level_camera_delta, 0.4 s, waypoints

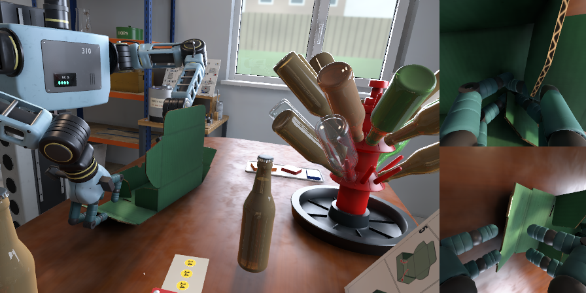R -238 349 591, 9 89 46, 19 -46 87, 33, tips 19 -25 110, 19 25 109, -19 25 109, -19 -23 107. L -96 370 854, 9 100 -4, 54 -1 84, 0, tips 11 -3 123, 19 -6 127, -19 -9 130, -19 11 131. Base. Camera 1136, 2 29 96, 100 -7 0

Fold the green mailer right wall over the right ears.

R527457540511529496501t500500500i500500500m500500500r500499502 L500508499499500499501t502491495i500508501m500506498r500487496 B500500500
